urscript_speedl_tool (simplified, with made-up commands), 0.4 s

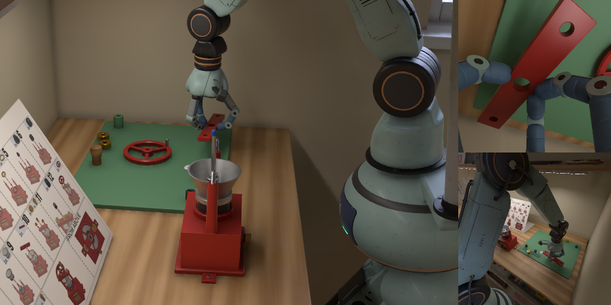R -27 629 1415, 0 100 0, -99 0 13, 19, tips 0 -32 133, 3 7 132, -10 7 130. Base. Camera 692, 2 44 90, 100 -4 0

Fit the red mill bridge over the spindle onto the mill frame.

speedl(in_tool([0.184, -0.031, -0.130, 0.00, 0.00, -0.05]), a=5)
rq_move(248)
set_thumb([0.000, 0.000, 0.000])
set_index([0.002, -0.004, 0.002])
set_middle([0.000, 0.000, 0.000])
set_base([0.000, 0.000, 0.000])
